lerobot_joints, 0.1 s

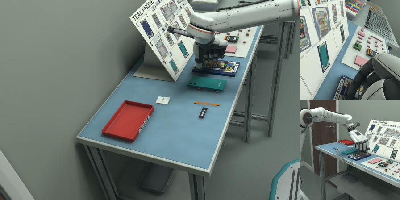R joints -13 15 85 -70 102 84, 641 -15 13, 17 -2 -98, -7 -100 0, 0, tips 25 52 155, 27 81 157, 9 62 97, -14 57 87, -30 57 78. Torso joints 281. Base. Camera 300 976 710, 41 -66 -63, -90 -41 -15
{"j1.pos": -13.2, "j2.pos": 14.7, "j3.pos": 85.2, "j4.pos": -70.2, "j5.pos": 102.3, "j6.pos": 84.0, "grip.pos": 0, "thumb_x.pos": 24.6, "thumb_y.pos": 52.0, "thumb_z.pos": 154.8, "index_x.pos": 27.0, "index_y.pos": 80.9, "index_z.pos": 156.8, "middle_x.pos": 8.9, "middle_y.pos": 62.1, "middle_z.pos": 97.2, "ring_x.pos": -14.0, "ring_y.pos": 57.4, "ring_z.pos": 86.8, "little_x.pos": -29.9, "little_y.pos": 57.0, "little_z.pos": 78.3, "t1.pos": 280.5, "forward.pos": 0.0, "left.pos": 0.0, "turn_left.pos": 0.0}

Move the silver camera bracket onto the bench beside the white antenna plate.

{"j1.pos": -12.5, "j2.pos": 14.5, "j3.pos": 85.0, "j4.pos": -68.6, "j5.pos": 101.8, "j6.pos": 83.4, "grip.pos": 0, "thumb_x.pos": 26.2, "thumb_y.pos": 65.1, "thumb_z.pos": 148.0, "index_x.pos": 28.6, "index_y.pos": 68.9, "index_z.pos": 150.1, "middle_x.pos": 8.9, "middle_y.pos": 62.2, "middle_z.pos": 93.7, "ring_x.pos": -13.9, "ring_y.pos": 58.2, "ring_z.pos": 84.2, "little_x.pos": -29.4, "little_y.pos": 57.8, "little_z.pos": 76.4, "t1.pos": 280.5, "forward.pos": -0.1, "left.pos": 0.1, "turn_left.pos": 0.0}
